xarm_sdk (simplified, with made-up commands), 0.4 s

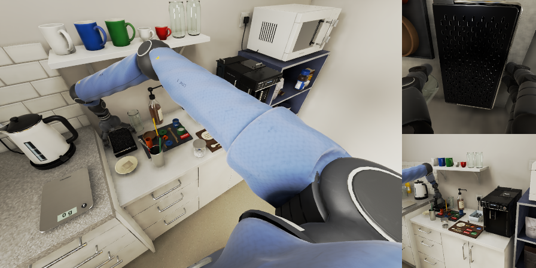R 979 -31 44, 7 -12 -99, 3 99 -12, 148, tips 0 -86 177, 15 84 178, -15 84 178. Base. Head -34 44. Camera 127 -50 743, 59 -41 -69, -57 -82 0
arm.set_servo_cartesian([979.5, -31.4, 44.2, -173.1, 4.1, 178.6])
arm.set_gripper_position(825)
arm.move_thumb(0.0, -85.8, 176.7)
arm.move_index(15.2, 84.5, 177.9)
arm.move_middle(-15.2, 84.5, 177.9)
base.move(0.0, 0.0, 0.0)
head.move(-34.4, 43.6)

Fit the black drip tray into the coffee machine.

arm.set_servo_cartesian([978.6, -29.4, 29.4, -173.0, -0.3, 178.7])
arm.set_gripper_position(827)
arm.move_thumb(0.0, -86.5, 176.8)
arm.move_index(15.2, 84.6, 177.8)
arm.move_middle(-15.2, 84.6, 177.8)
head.move(-34.4, 43.5)
